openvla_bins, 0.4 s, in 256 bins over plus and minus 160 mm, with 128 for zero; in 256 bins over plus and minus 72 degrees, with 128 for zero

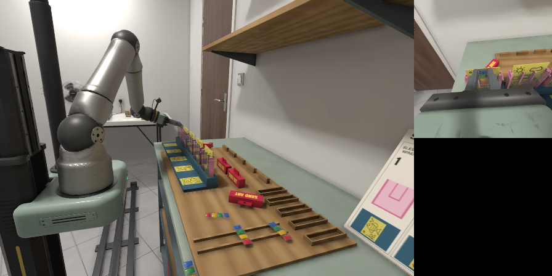R -157 -77 1156, 88 28 38, 32 25 -91, 22. Base. Camera 364, 3 -97 -26

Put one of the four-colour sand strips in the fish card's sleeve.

128 129 128 128 128 128 29 128 128 128
